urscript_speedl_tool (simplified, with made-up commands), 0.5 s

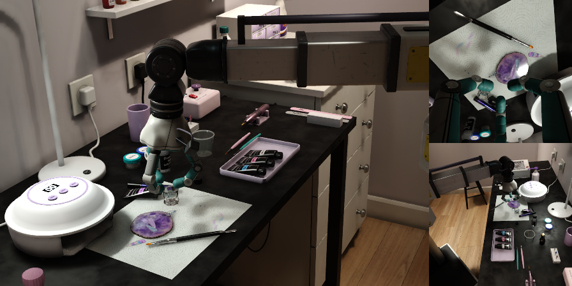R -115 534 1005, -9 100 -2, -99 -9 -8, 27, tips 0 -21 133, 19 10 133, -18 11 133. Camera 604, -2 41 91, 100 4 0

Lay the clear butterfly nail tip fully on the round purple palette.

speedl(in_tool([-0.001, -0.009, 0.102, 0.01, 0.00, 0.00]), a=5)
rq_move(208)
set_thumb([0.000, 0.000, 0.000])
set_index([0.000, 0.000, 0.000])
set_middle([0.000, 0.000, 0.000])
